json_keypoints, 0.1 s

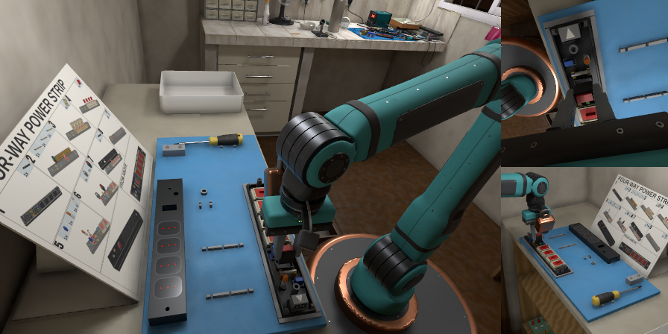R 466 159 66, 0 0 -100, 99 11 0, 27. Camera 601 490 514, -12 -78 -61, -99 9 9
{"arm": {"points": [465.4, 159.1, 186.0, 442.7, 156.4, 65.9, 489.1, 161.8, 66.1]}}

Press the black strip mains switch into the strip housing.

{"arm": {"points": [465.3, 159.3, 179.0, 449.1, 157.3, 58.9, 482.6, 161.2, 59.1]}}
